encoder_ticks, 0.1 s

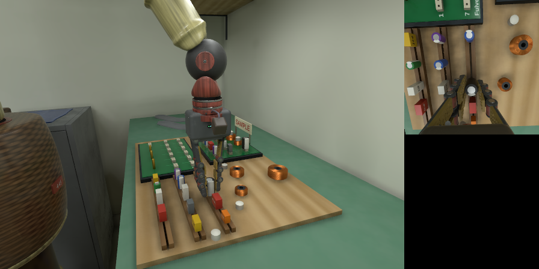R joints 15 32 29 87 0 32 -111, 603 -153 51, 0 0 -100, 99 10 0, 23. Torso joints 263. Camera 511 -604 325, 16 94 -31, 98 -18 -4
2220,2409,2374,3041,2049,2415,785,23,263

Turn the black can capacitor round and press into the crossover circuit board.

2220,2410,2374,3041,2050,2415,784,7,263
